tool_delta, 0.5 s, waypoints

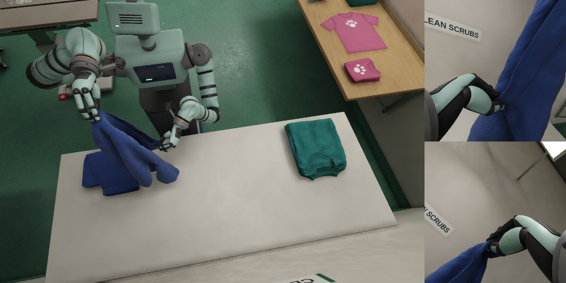R -288 425 235, 13 64 -76, 10 -77 -63, 0, tips 14 31 105, 19 42 105, 3 37 104. L -216 743 278, -84 47 -28, -28 7 96, 0, tips 14 -30 105, 19 -43 106, 4 -40 105. Base. Camera 1147, 0 93 37, 100 0 0

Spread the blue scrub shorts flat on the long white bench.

R498495500503496501500t505541473i494472482m502488492 L494483441502479517500t505460474i495528482m501514491 B500500500
